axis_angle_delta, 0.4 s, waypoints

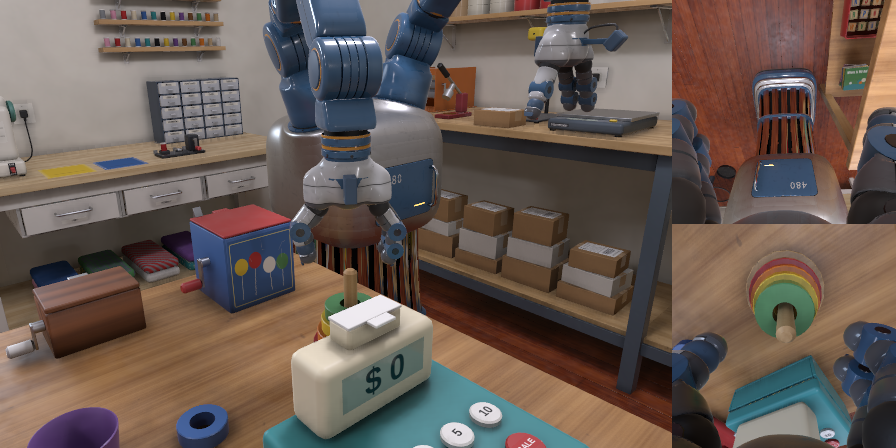R 467 -421 166, 0 0 -100, 58 82 0, 80, tips 0 -52 116, 15 51 117, -15 50 118. L 516 -18 318, 0 0 -100, 0 -100 0, 115, tips 0 72 116, 15 -71 117, -15 -71 117. Camera 923 -808 398, -74 60 -32, 64 77 -3

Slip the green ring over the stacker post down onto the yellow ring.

right position: -0.1 0.0 4.8; rotation: -0.26 0.11 0.96 0.5; gripper: 8.1; thumb: 0.0 -0.1 0.0; index: 0.0 0.1 0.0; middle: 0.0 0.0 0.0
left position: 0.0 0.0 0.0; rotation: -0.44 -0.90 0.06 0.1
